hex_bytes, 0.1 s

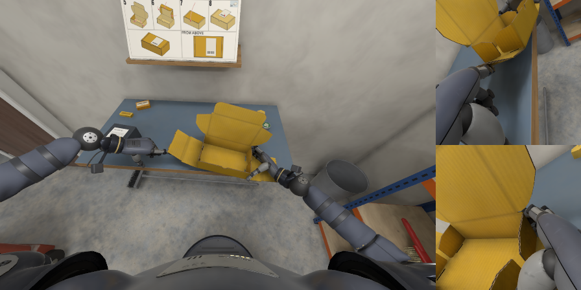R 117 543 338, -97 21 9, 8 -3 100, 96, tips 14 -34 109, 20 128 109, 4 127 111, -12 122 112, -27 120 90. L -254 513 319, 16 99 6, -93 17 -31, 80, tips 12 6 124, 15 -135 106, 6 -43 72, -10 -41 64, -21 -39 58. Base. Head 0 52. Camera 1433, 0 79 62, 100 0 0

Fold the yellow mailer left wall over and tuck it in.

8008008008008008000008008008008008008008008008008008008008008008008077F67FF8008008002868008008007E9807801800800800800800800800800800800800800800800
